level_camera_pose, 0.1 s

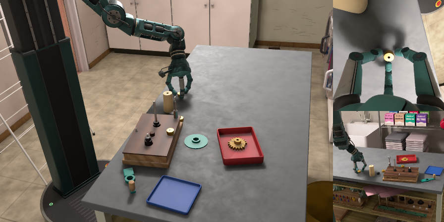R 8 729 1334, 0 100 0, -13 0 99, 34, tips 0 -25 153, 22 13 152, -22 13 152. Base. Camera 747, -4 52 85, 100 7 0
R502682583500600500487500599034t500500500i500500500m500500500 B500500500

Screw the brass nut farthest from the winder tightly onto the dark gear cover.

R502682583500600500487500599031t500503500i498499500m502499500
